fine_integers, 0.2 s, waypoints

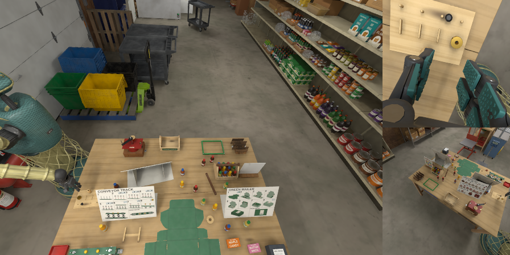R 652 -380 168, 0 0 -100, -97 -25 0, 47. Base. Camera 1577 -710 1518, -9 66 -75, 98 19 6
65207,-37982,16763,-24846,19209,86,4674,0,0,0

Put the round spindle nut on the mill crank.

64110,-40504,11818,-25206,18793,-29,4675,-4,1,-4
